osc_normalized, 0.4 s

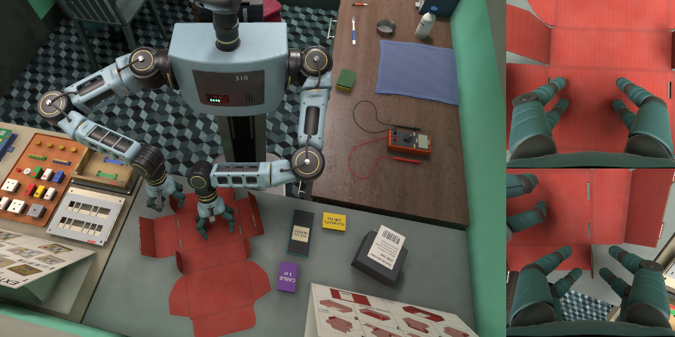R 366 -206 888, 14 3 -99, 24 -97 0, 50, tips 19 -33 131, 19 33 131, -19 21 131, -19 -21 131. L 433 -50 827, 44 14 -88, 28 -96 -2, 69, tips 19 43 131, 19 -42 131, -19 -42 131, -19 43 131. Base. Camera 748 104 1834, -47 -4 -88, -3 100 -3

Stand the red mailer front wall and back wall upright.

[0.005, -0.008, -0.139, 0.000, 0.000, 0.000, 0.10, 0.000, 0.000, 0.000, 0.000, 0.000, 0.000, 0.000, 0.000, 0.000, 0.000, 0.000, 0.000, 0.000, 0.000, 0.000, 0.000, 0.000, 0.000, -0.24, 0.000, 0.000, 0.000, 0.000, 0.000, 0.000, 0.000, 0.000, 0.000, 0.000, 0.000, 0.000, 0.000, 0.000, 0.000]
